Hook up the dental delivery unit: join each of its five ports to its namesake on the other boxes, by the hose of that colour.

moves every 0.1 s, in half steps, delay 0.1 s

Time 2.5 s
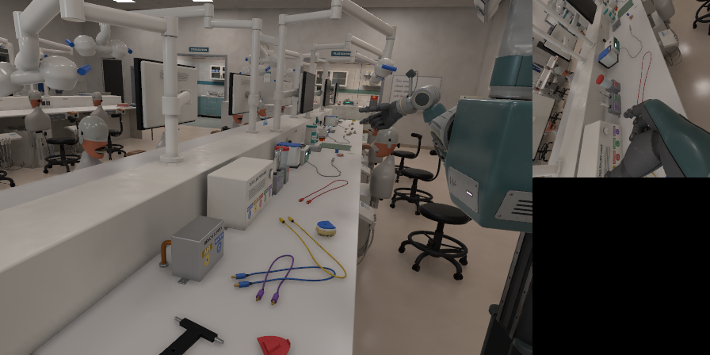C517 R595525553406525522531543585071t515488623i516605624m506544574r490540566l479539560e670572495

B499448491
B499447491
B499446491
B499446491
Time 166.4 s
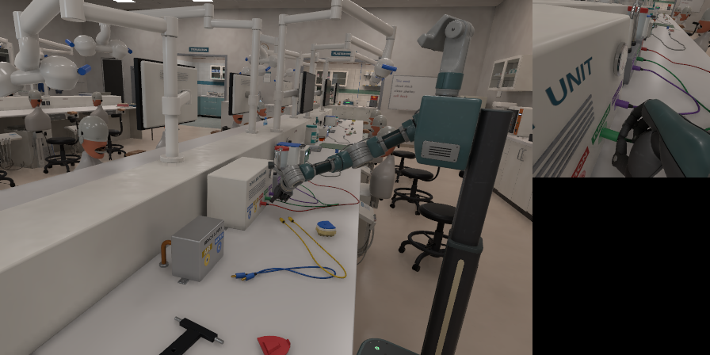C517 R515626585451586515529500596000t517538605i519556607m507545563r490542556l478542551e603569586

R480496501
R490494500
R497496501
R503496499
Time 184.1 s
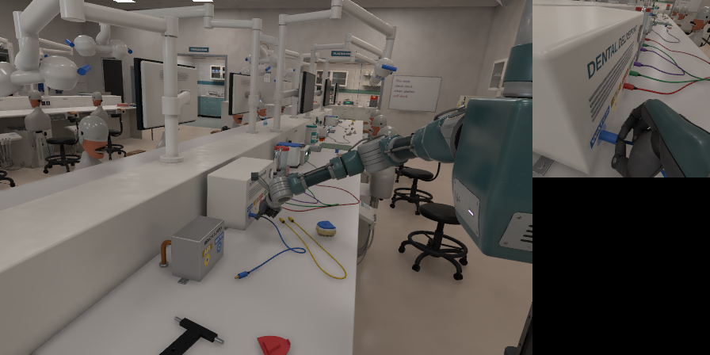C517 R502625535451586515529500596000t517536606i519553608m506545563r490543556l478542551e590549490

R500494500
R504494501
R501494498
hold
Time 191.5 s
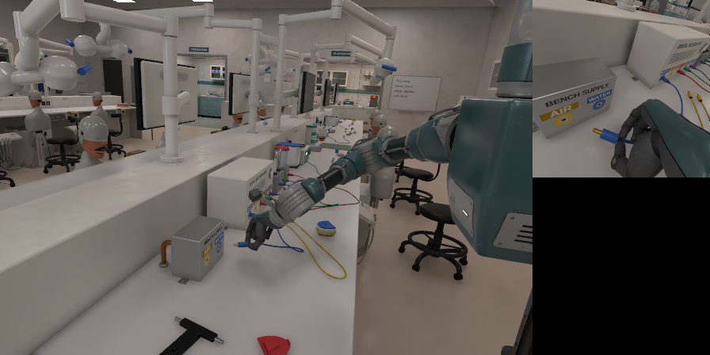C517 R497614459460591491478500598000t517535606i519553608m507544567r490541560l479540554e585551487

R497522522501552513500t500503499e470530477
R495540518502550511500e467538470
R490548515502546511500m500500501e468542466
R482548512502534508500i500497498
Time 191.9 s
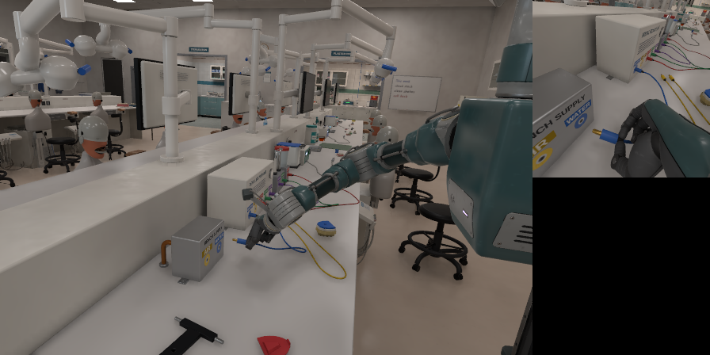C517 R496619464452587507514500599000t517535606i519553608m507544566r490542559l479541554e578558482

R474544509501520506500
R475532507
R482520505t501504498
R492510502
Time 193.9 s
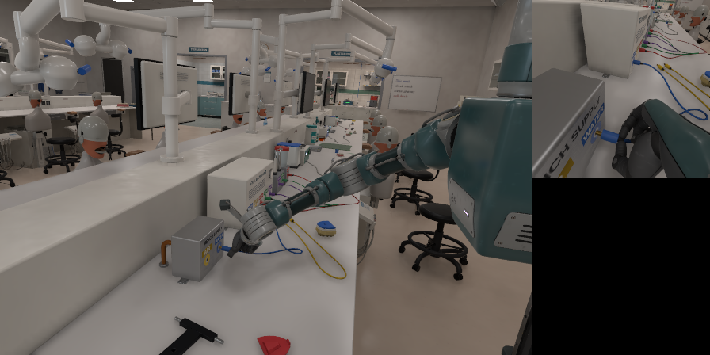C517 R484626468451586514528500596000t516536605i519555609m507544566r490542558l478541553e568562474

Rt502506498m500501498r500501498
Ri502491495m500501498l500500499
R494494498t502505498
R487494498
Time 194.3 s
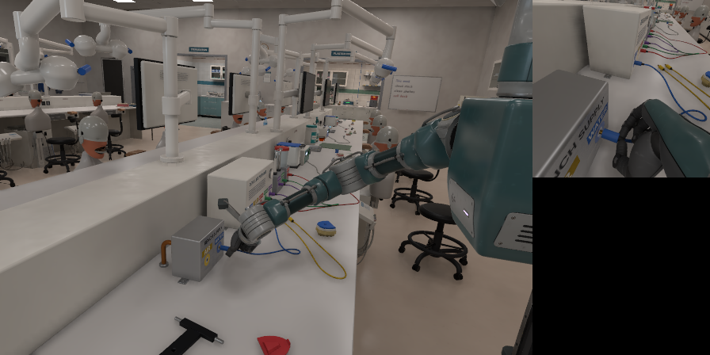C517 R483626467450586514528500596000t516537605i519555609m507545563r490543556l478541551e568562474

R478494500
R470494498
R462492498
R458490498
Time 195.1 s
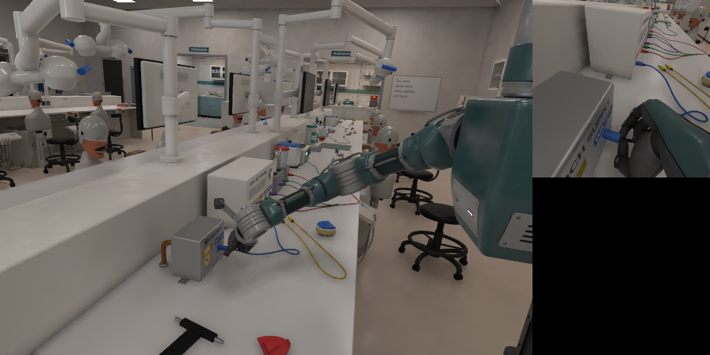C517 R481626468451586515529499596000t514538604i519556609m507545563r490543556l478541551e566563472

R468496500
R478494500
R491494499
R499494497
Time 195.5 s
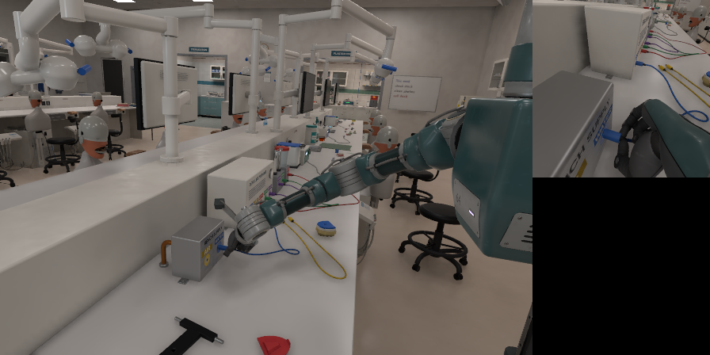C517 R481626468450586515528500596000t515538604i519556609m507545563r490543556l478541551e567563472

R504494498
hold
hold
R498494496500498500500
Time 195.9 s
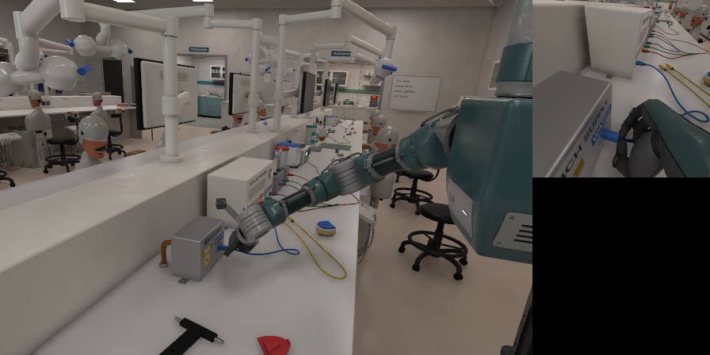C517 R482626468450586514528500596000t516537605i519555609m507545563r490543556l478541551e568563473

hold
Ri501492495
R499496497t501502499i500497496m500499502r500499502l501500501
R502496497t501495502i499506498m500498507r500497504l501499503
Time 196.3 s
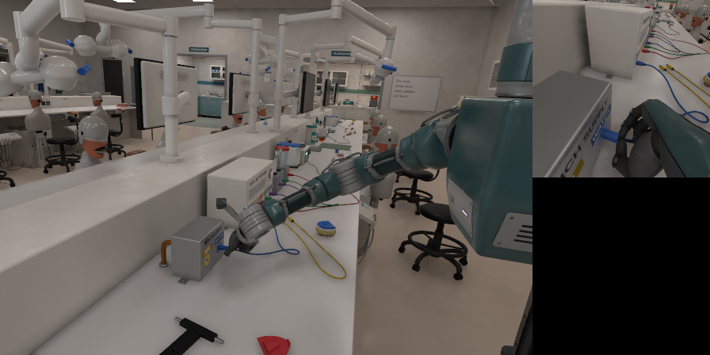C517 R482626468450586514527500596000t517537605i519555609m507545563r490543556l478541551e568563474

R505496496t501491501i499512498m500499506r500498508l501498507
R508494496t501490502i499512499m499499508r500499507
R513486495i499507500
R517474497t500497500m500500504r500500502l500500502e507486515
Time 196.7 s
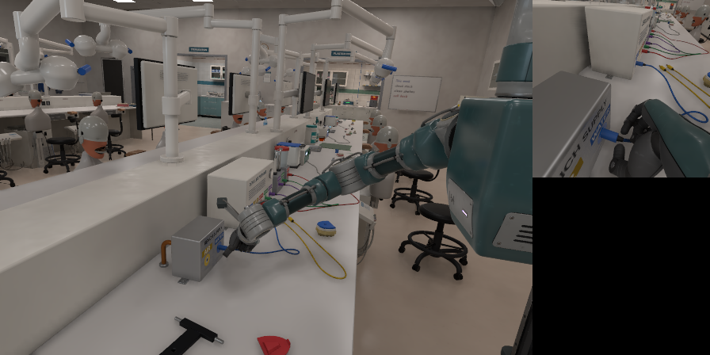C517 R483625467450586514527500596011t518528607i518566607m506543571r490540564l479539558e569562474

R524460507501504498500r500500502e511476522
R533452523499508497500r500500501l500500501
R543458547499512497500
R551468571499518497500
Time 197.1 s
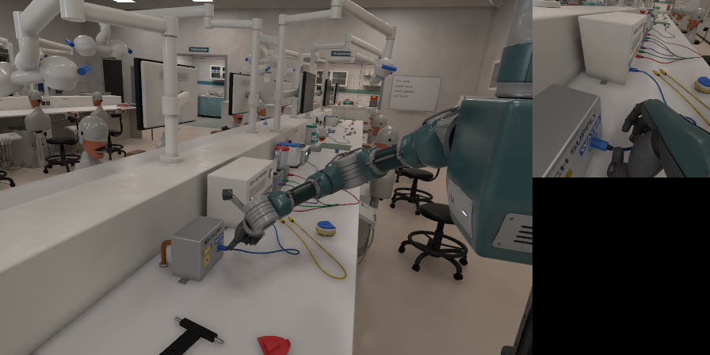C517 R488617471452586516530500595014t518526606i517567607m507544574r490540566l478539559e574557480

R556478587499522497500
R557482593498524496500e549470534
R559488594498522496500e549470531
R559492594498524496500e547472527
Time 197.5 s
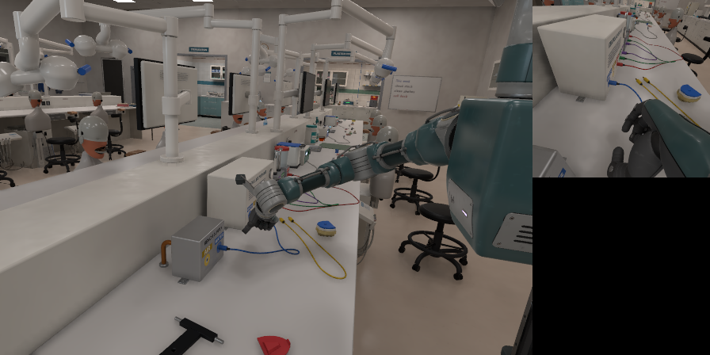C517 R499613489456587522544500590014t518526606i517567607m507544574r490540566l478539559e584552487

R559496594498524496500e546478522
R558498596499524497500e544480518
R558504596499524497500e539482514
R557510593498524496500e534486511
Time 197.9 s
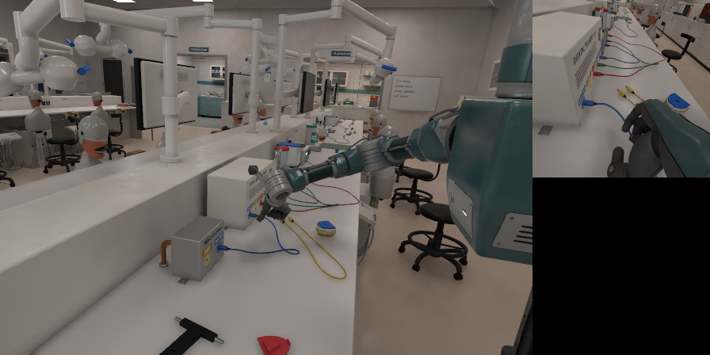C517 R512613509462589527559500581014t518526606i517567607m507544574r490540566l478539559e593548491

R555522589498524496500e523494506
R554534588498522496500e515500503
R550542583498522499500e506506499
R547542576498522499500
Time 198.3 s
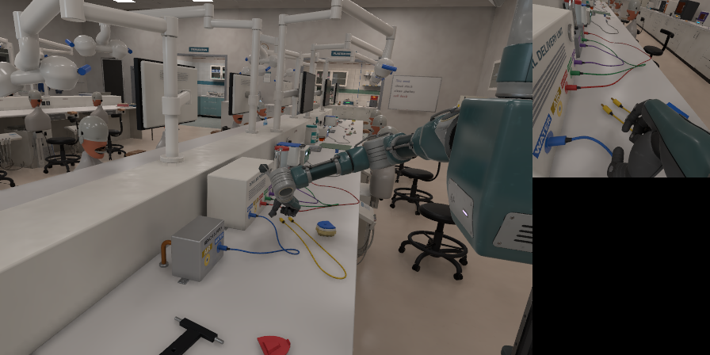C517 R523619528469590531571500571014t518526606i517567607m507544574r490540566l478539559e597547492

R537532555498516499500
R524520536499510497500
R511508515
R506502502500502500500
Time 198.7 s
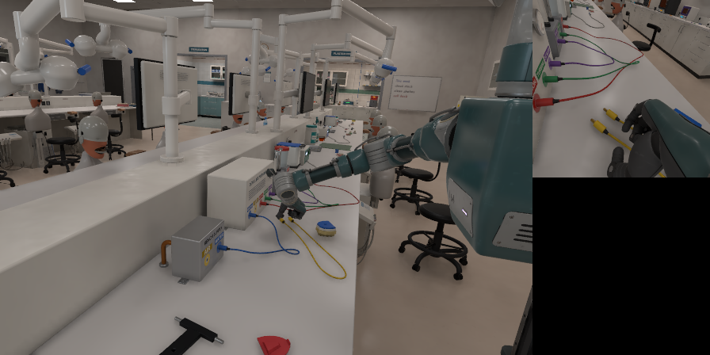C517 R529625539474591533578500563014t518526606i517567607m507544574r490540566l478539559e596549491

hold
R502498497
R500500500500502500500
R497506505500508500500
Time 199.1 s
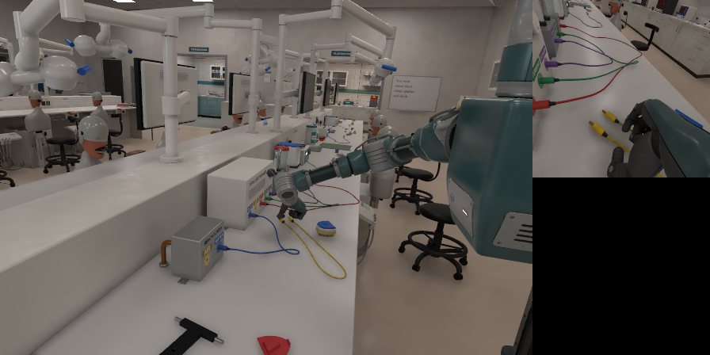C517 R530625540473591533578500562014t518526606i517567607m507544574r490540566l478539559e596549491

R494514513500518500500
R489530526501530498500
R485540536500536500500
R485542529498530499500
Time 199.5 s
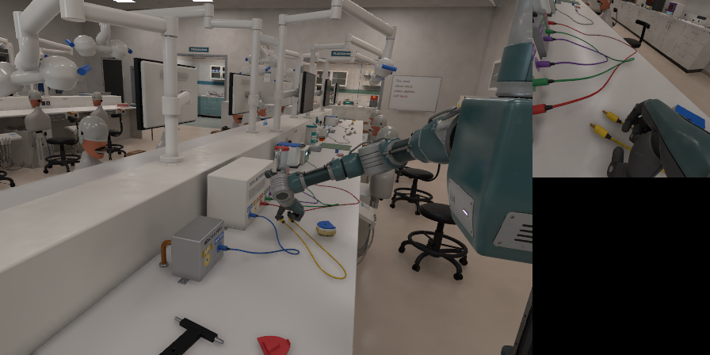C517 R528631545480591537588500547014t518526606i517567607m507544574r490540566l478539559e585555486

R493538517497518498500
R500526507497508498500
R503516502
hold
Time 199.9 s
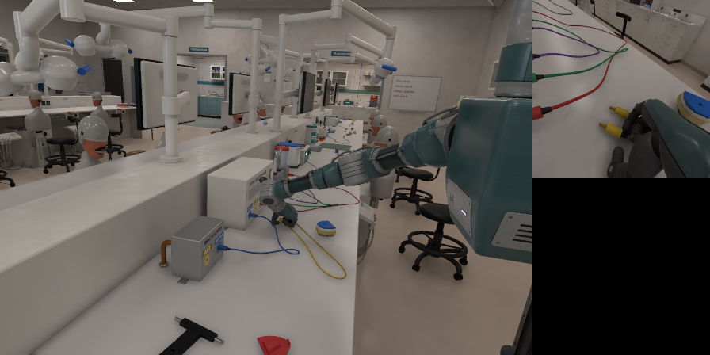C517 R527637548485592536592500539013t518527606i517567607m507544574r490540566l478539559e574559479

Rt499500501
hold
Ri500501501
Rt499502501i500498501
R508502498t499504501i500496501
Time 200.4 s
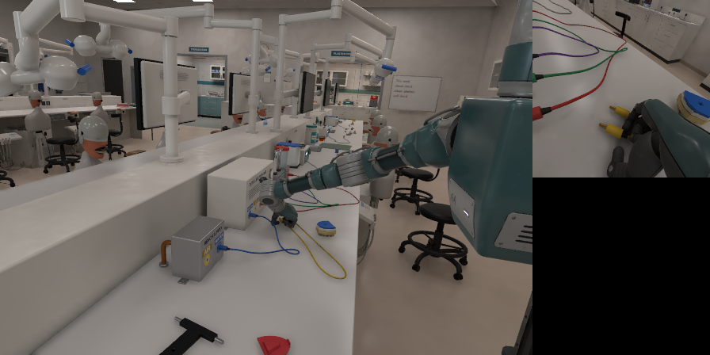C517 R527637548485592536592500539012t518527606i517566607m507544574r490540566l478539559e573559479

R512498496
R512498496t499504501i500496501
R508500496i501495500
Rt500502500i501495500
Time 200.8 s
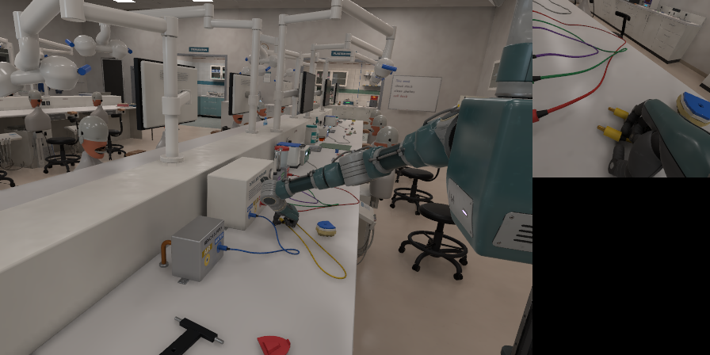C517 R528637548485592536592500539006t518531606i518561608m507544574r490540566l478539559e576558481

Rt500502500i501495500
Rt499503500i500495500
Rt499503500i500495500
Rt499504500i500495500
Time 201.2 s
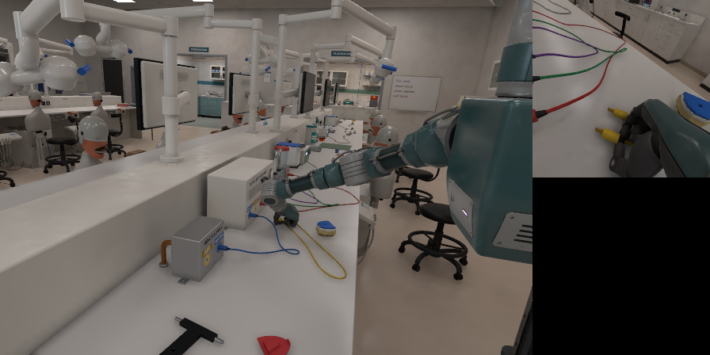C517 R528637548485592536592500539001t518534606i519555608m507544574r490540566l478539559e576558480

Rt499500500i500499500
Rt500502498i501498498m500500499r500500499l501500499
Rt500505497i501496496m500500497r500500497l501500497
R498502496i501495497
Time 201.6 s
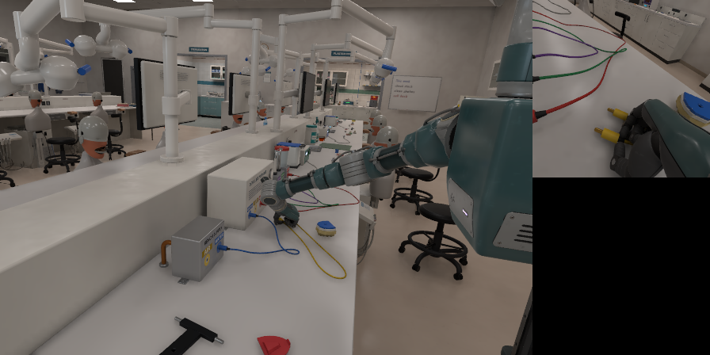C517 R528637548485592536592500539000t518535606i519554607m507544573r490540565l479539558e576558480

R498498496t500506498i501494498m500500497r500500497
R501484496m500500497r500500497l500500498
R506468495t500504499m500500497l501500498
R508446491502496501500t500503499i500497499m500500497r500500497l500501498
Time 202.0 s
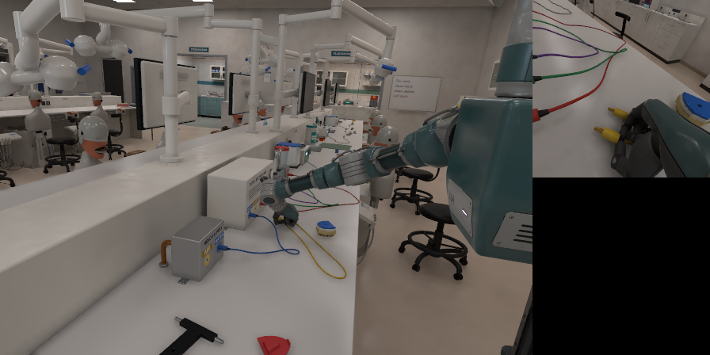C517 R528634548485592536592500539000t518535606i519553607m507544569r490540561l479539555e578557482

R507430483502492501500m500500497l500501498e544462538
R503416471502486501500r500501498
R501408457502480501500i501496498
R499402446503474502500t501505498m500501499r500501499l500501499
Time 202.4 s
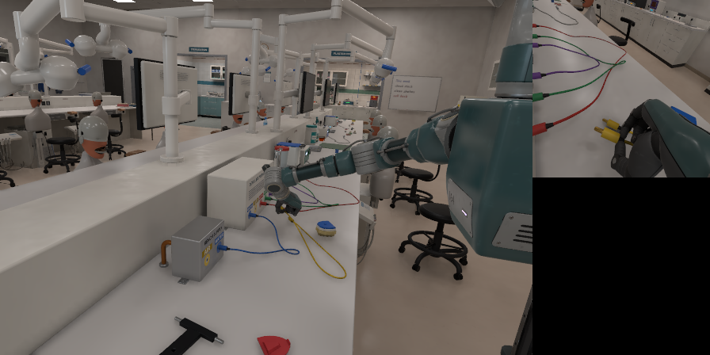C517 R528616542480591535587500550000t518535606i519553608m507544566r490541559l479540553e590548490

R499400441503470502500i501495498m500501498r500501498
R500400440503468502500t501506497i501494497l500501498
R499402438503468502500t501507497m500500498
R495408436503470502500i501494497r499501499
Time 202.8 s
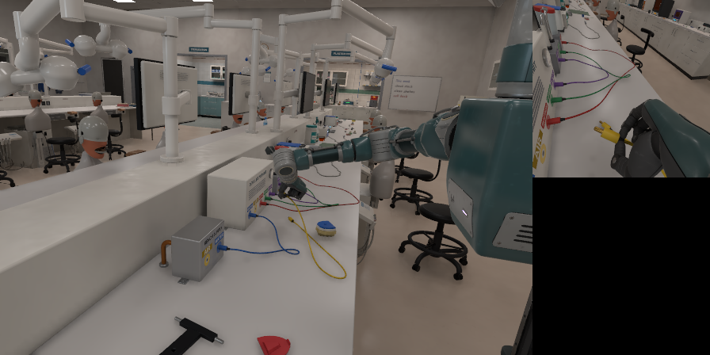C517 R527596529470590533574500567000t518535606i519553608m507545564r490542557l478542551e602539494

R493418432503470502500
R488440422502470504500r500501499
R483464408502468504500e511486502
R477486396502470504500e494494501
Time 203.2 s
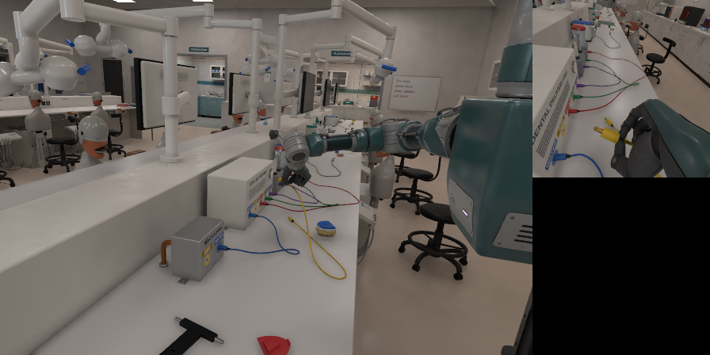C517 R525586515463589528560500580000t518535606i519553608m507545563r490543556l478542551e607535495

R473496391502470504500t500506497
R472500389502470504500t500505498i500495498
R477500389502470504500t500503499i500497499
R479500393501470506500m500500502r500500501l500499501
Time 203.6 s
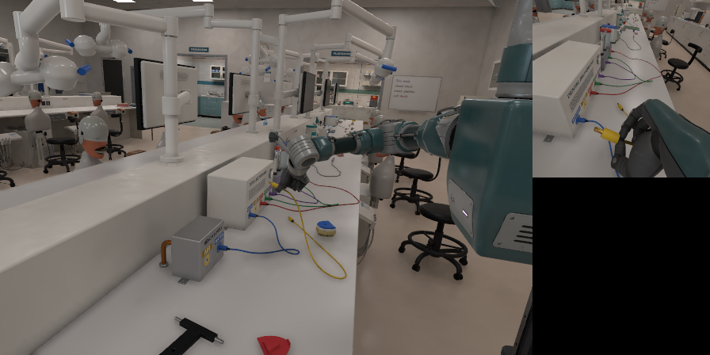C517 R519585493455587521542500591000t517535607i519553608m507545563r490543556l478542551e603537495

R482500403502472504500r500499502l501499502
R487500423501478503500i501496498m500500503
R492500448499486502500
R497498473
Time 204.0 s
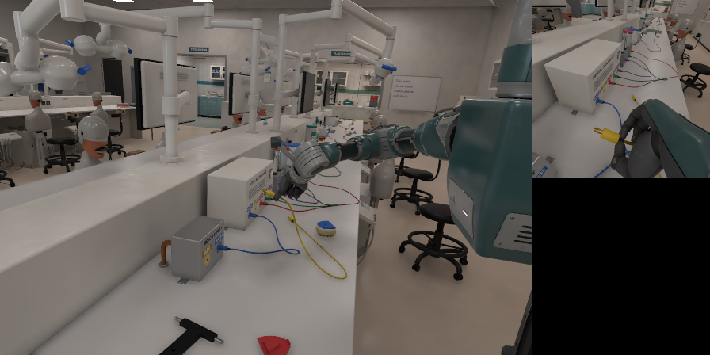C517 R515585477451586514527500596000t517535607i519553608m507544566r490542558l479541553e598541494

R500498490500498500500
hold
hold
hold
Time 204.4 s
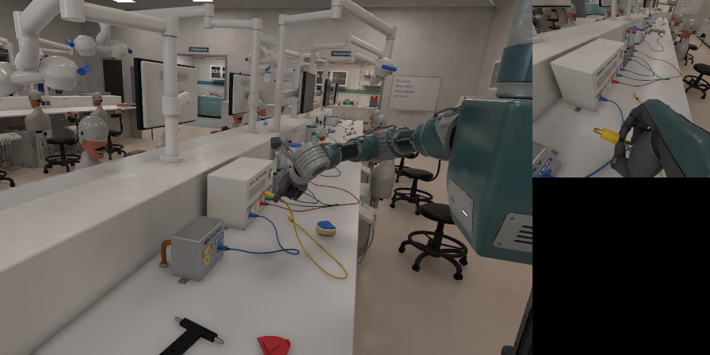C517 R515585476451586514526500596000t517535607i519553608m507544566r490542558l479541553e597541493

hold
B501509499
B502522497
R500498493 B503533496
B502532497
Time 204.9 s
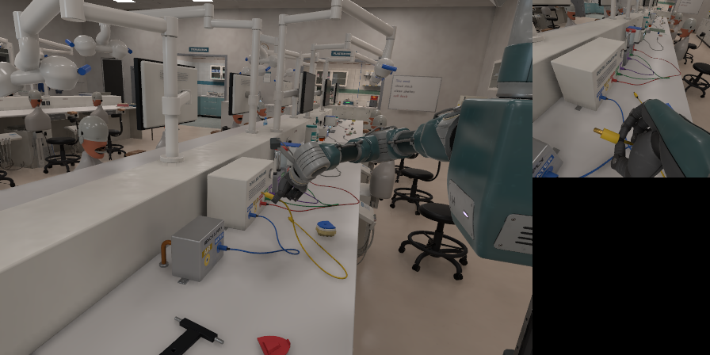C517 R513585469451586514527500596000t517535607i519553608m507544566r490542558l479541553e595541487

B501520499
hold
hold
hold
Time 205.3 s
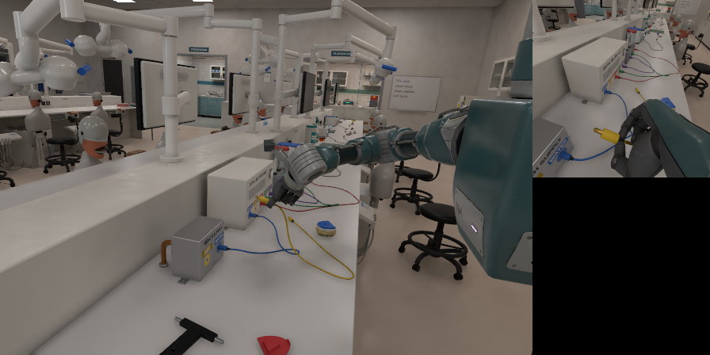C517 R512585466451586514527500596000t517535607i519553608m507544566r490542558l479541553e595541482

hold
hold
hold
hold
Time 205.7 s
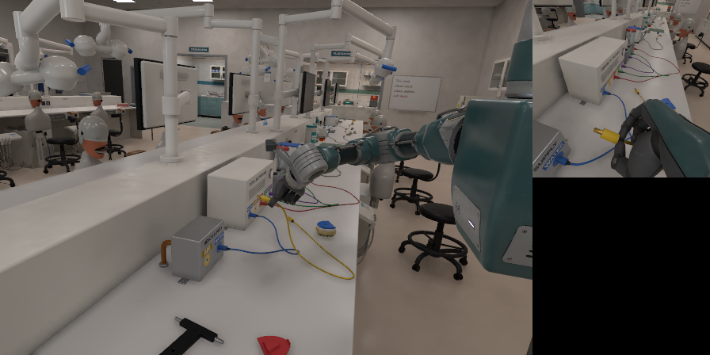C517 R512585466451586514527500596000t517535607i519553608m507544566r490542558l479541553e594541482

hold
hold
hold
hold
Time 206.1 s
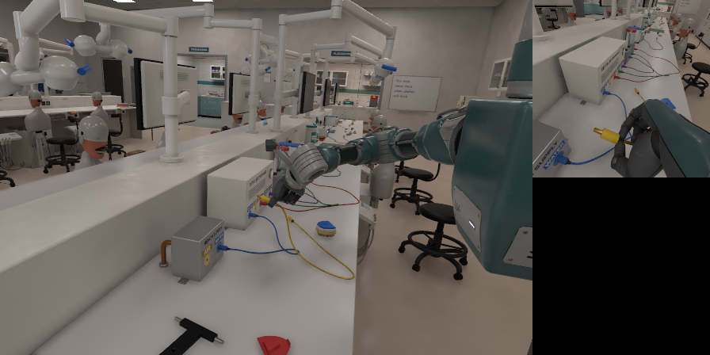C517 R512585466451586514527500596000t517535607i519553608m507544566r490542558l479541553e595541482

R495510489
R487524484
R475546473
R464562463
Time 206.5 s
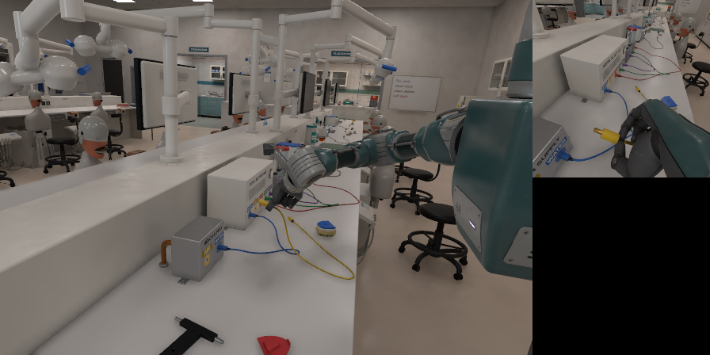C517 R509590464451586514527500596000t517535607i519553608m507544566r490542558l479541553e591545481

R458578454
R454582454e445550467
R455586452e446548463
R454584454t501505498r500500501l500500501e448548459
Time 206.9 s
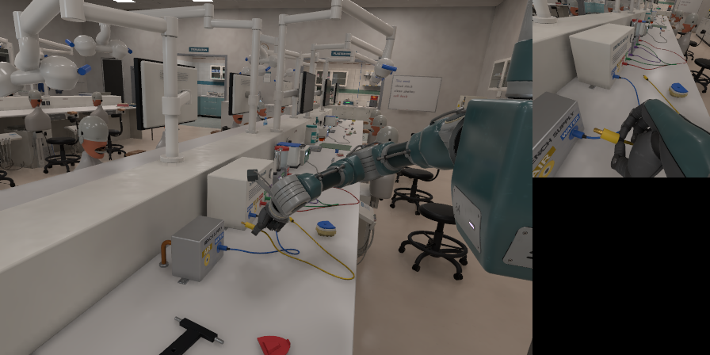C517 R500607455451586514527500596000t517535607i519553608m507544566r490542558l479541553e579555474

R456582458i501495497m500500499r499500500e453548455
R456576465t501506497m500500498r499501499l500501499e457542456
R457564478t501507497i501494497r500501498
R459554489i501493496m500500498r500501498l500501498
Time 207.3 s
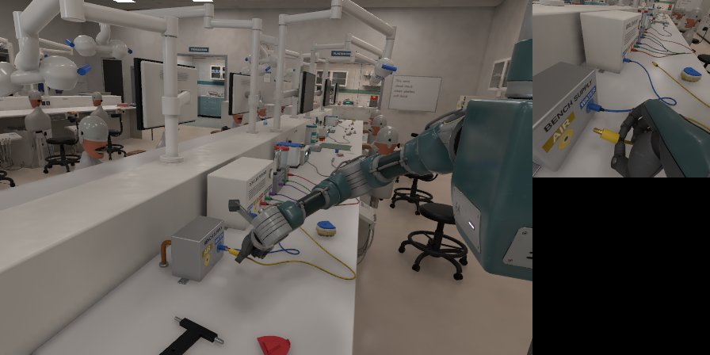C517 R490623448451586514527500596000t518535607i520553608m507545565r490542558l478541553e570564465

R470536498t501508496r500501498
R482520502
R492508502m500501499
Rt500505497i500495497
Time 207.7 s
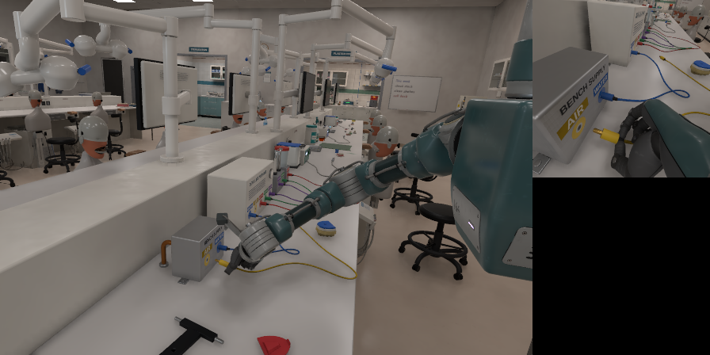C517 R485629448451586514527500596000t518536607i520553608m507545563r490543556l478542551e567567461

Rt500504498i500497498m500500501r500500501
Rm500499502r500499502l501499501
Rm500499503l501499502
R489498498r500499502
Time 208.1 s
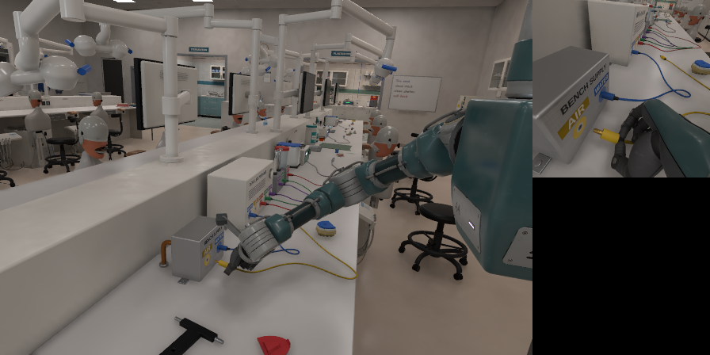C517 R485629448451586514527500596000t517535607i519553608m507544565r490542558l479541552e567567461

R480498498
R474498499
R477498501
R483498503
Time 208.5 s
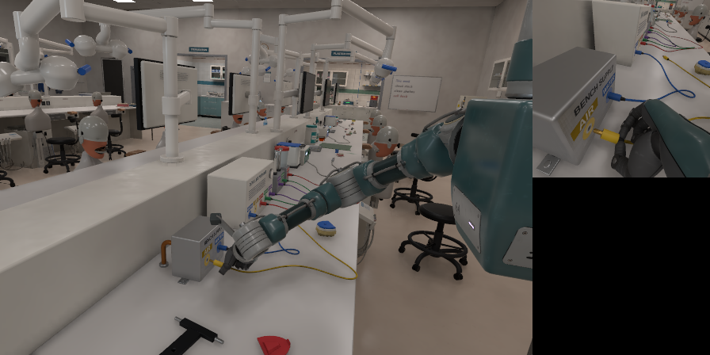C517 R480629449451586514527500596000t517535607i519553608m507544566r490542559l479541553e564567459

R487498501
R492494497
R495486494i500495498m500500501e492490502
R490480493t501505498
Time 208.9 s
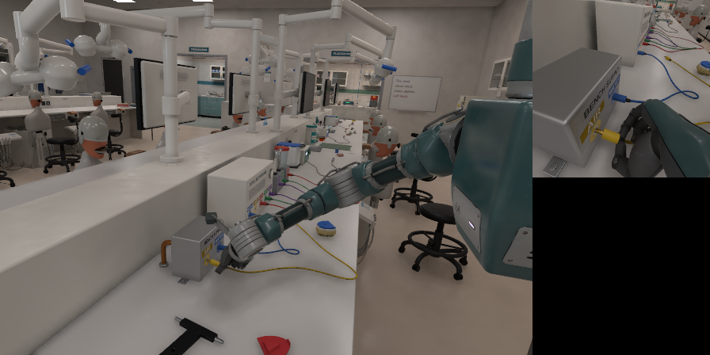C517 R479628449451586514527500596000t516535606i519554609m507544566r490542559l479541553e563566459

R486480493i501494497m500500499r500500499
R487486494501500503500t502506497m500500498r500501498l500500499
Rt503506497i502492495m500500497l500501498
R494496498t502507497m500501498r500501498
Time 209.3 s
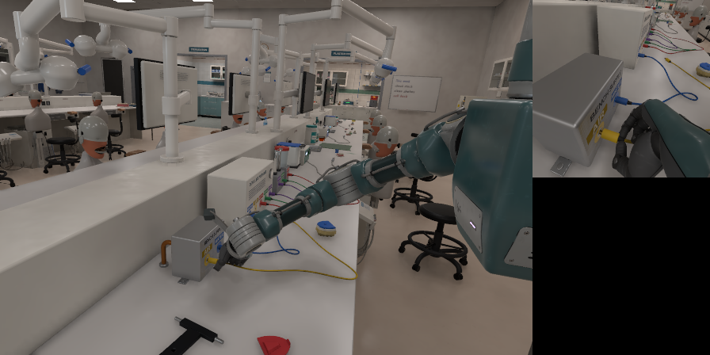C517 R478626448451586514527500596000t516536606i519554609m507544565r490543558l478541552e562565459

Rm500501498
hold
R488496496
R482496498
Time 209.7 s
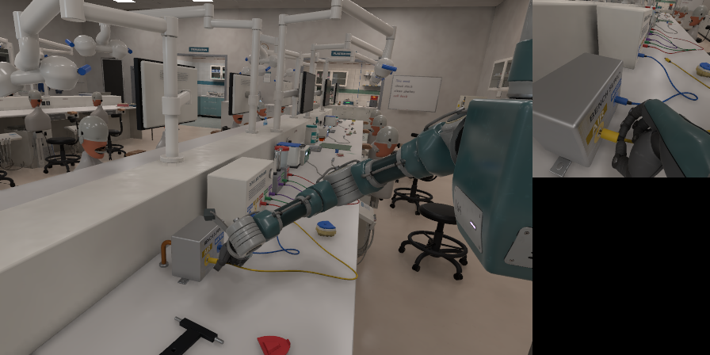C517 R478626448451586514528500596000t516537606i520554609m507545563r490543557l478542551e562566458

R472494498
R464492499
R462490498
R462490498
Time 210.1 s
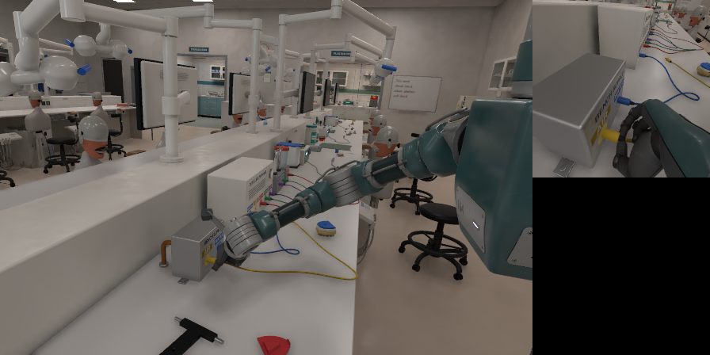C517 R476626449451586515528500596000t515537605i520555608m507545563r490543557l478542551e560566457

hold
R467490499
R467492499
R468494500
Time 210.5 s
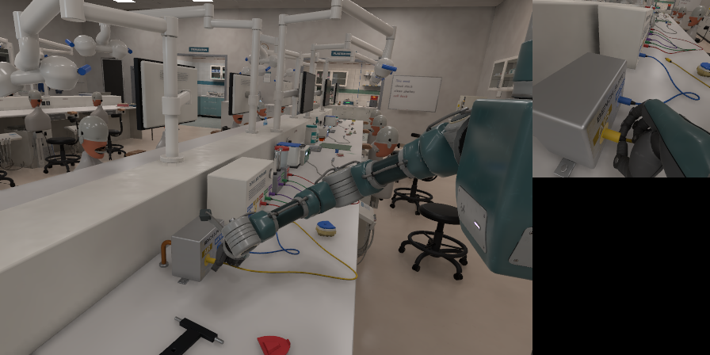C517 R476627449451586515529500596000t515537605i520555608m507545563r490543557l478542551e560566456

R481492499
R494490498
R502492497
R505492496
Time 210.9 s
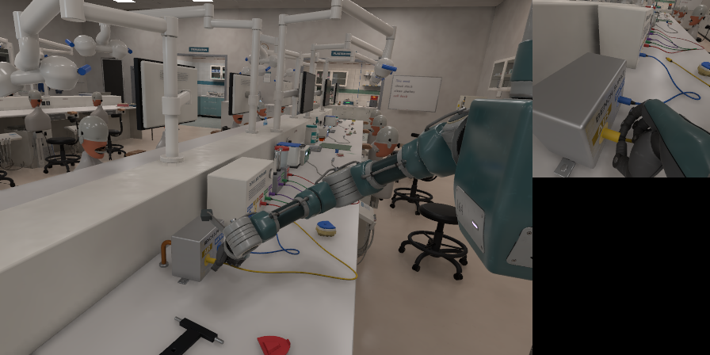C517 R476626449450585514528500596000t516537606i520555608m507545563r490543557l478542551e561566458

R503492495
hold
hold
hold
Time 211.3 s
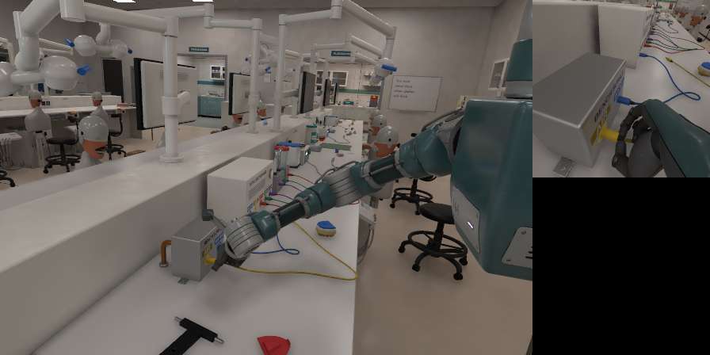C517 R477626449450586514527500596000t517537606i520554609m507545563r490543557l478542551e562566458

R502494497t501505497i500493495m500500501
R505494496t501499500i500499497m500499504r500498502l500499501
Rt500493500i498509499m499499508r500499504l501498505
R511494495t500490500i498513499m499499509r500499506l501498507e501492506
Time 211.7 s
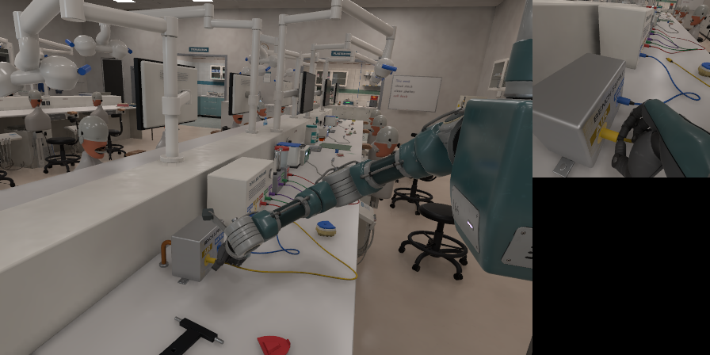C517 R477626448450586514527500596000t518535606i519556608m507544567r490541558l478541553e562566458

R513488495i498512500m500499507r500499504
R517480497i499506500r500500502l500499504
R521466505m500500502r500500502l500500502
R528456516498504499500l500500501
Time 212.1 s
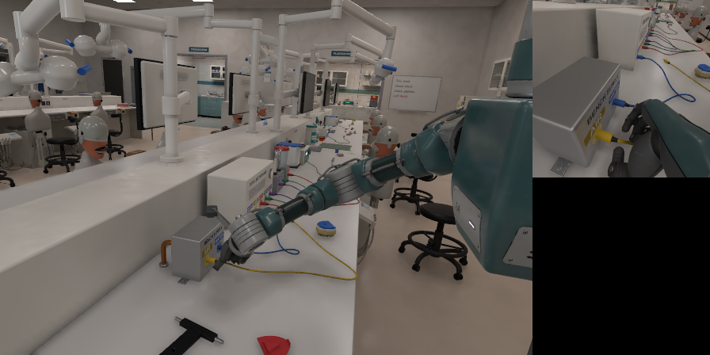C517 R480622448450585514527500596013t517527606i517568608m506543574r490541563l479539559e564564461

R539456539499508497500r500500502
R549464560499512497500e542474541
R555474579499516497500r500499501e550470544
R556480587499518497500r500499501e554470542
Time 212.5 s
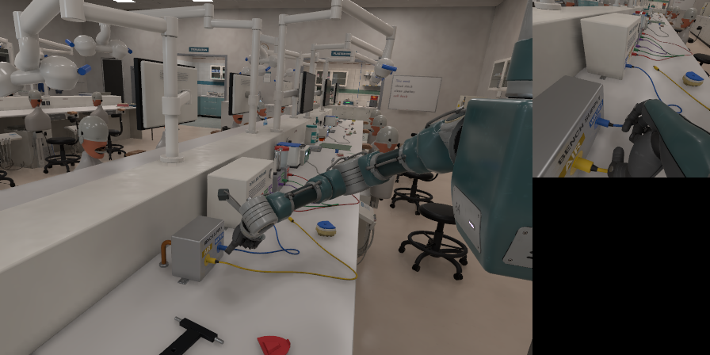C517 R489614460453586517535500594014t517527606i517568608m506543574r490541565l479539559e572559469

R557486590499518497500e556472539
R558492588499516497500e557472534
R557496590499518497500e556470531
R559498591499518497500
